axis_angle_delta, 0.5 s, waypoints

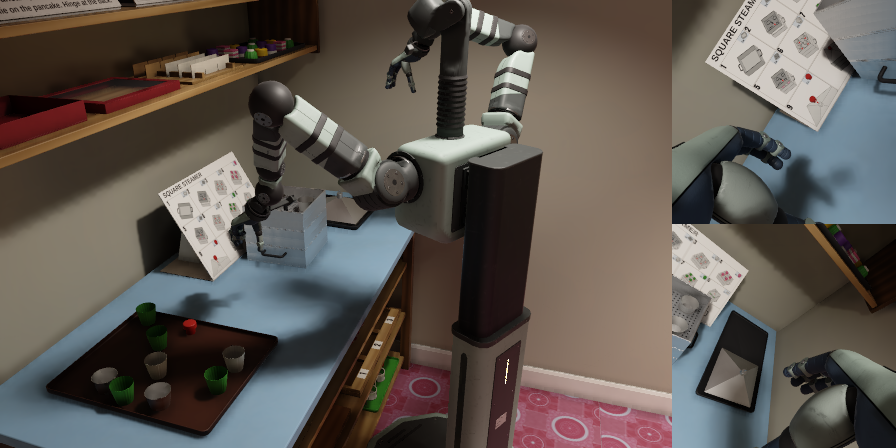R 401 -202 518, -1 0 -100, 100 0 -1, 81, tips 13 -10 103, 18 89 104, 3 90 105, -11 90 102. L 427 346 182, 0 0 -100, -96 -26 0, 63, tips 13 -2 105, 20 -77 106, 5 -77 106, -9 -34 55. Base. Camera -771 1059 863, 69 -59 -42, -66 -75 -3

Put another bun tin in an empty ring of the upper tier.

right position: 0.0 0.0 0.0; rotation: -0.41 -0.90 -0.14 0.1
left position: -9.0 17.0 -4.1; rotation: 0.02 0.01 1.00 16.2; gripper: 6.3; thumb: 0.0 0.1 0.0; index: 0.0 0.0 0.0; middle: 0.0 0.0 0.0; ring: 0.0 0.0 0.0
base: 0.0 0.0 0.0
